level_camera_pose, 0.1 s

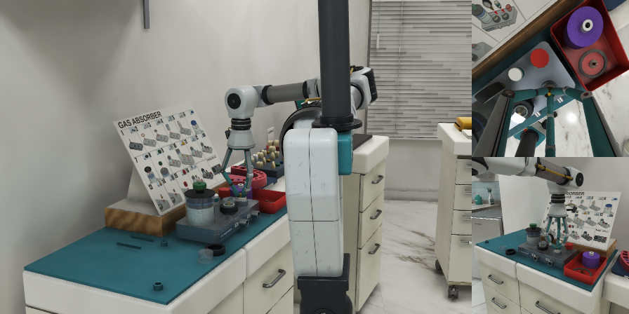R 13 571 1832, 0 100 0, 100 0 -2, 6, tips 0 -11 199, 6 4 199, -8 5 199. Base. Camera 665, 0 24 97, 100 1 0
R503643708500600500600500498006t500500500i500500500m500500500 B500500500

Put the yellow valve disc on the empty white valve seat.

R503643708500600500600500498011t500498500i502501500m498501500
